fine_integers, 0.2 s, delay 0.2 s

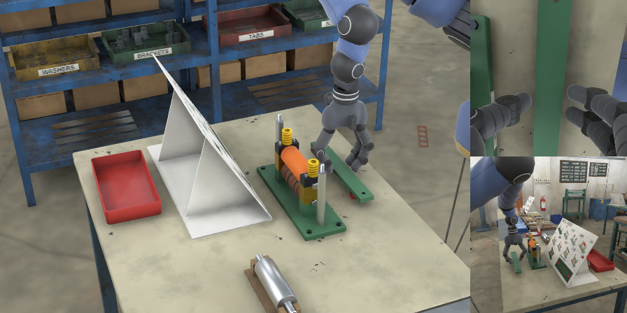R 503 -202 41, 1 -1 -100, -99 16 -1, 42, tips 0 -33 176, 15 32 178, -15 32 178. Base. Camera 1438 1013 1034, -39 -75 -54, -87 48 -3
50260,-20249,4054,-20278,23915,-205,4236,0,-3282,17614,1517,3187,17776,-1517,3219,17790,0,0,0

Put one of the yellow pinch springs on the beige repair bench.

51873,-20795,11483,-20289,23924,-188,2613,0,-3050,17609,1517,2893,17875,-1517,2854,17765,0,2,2
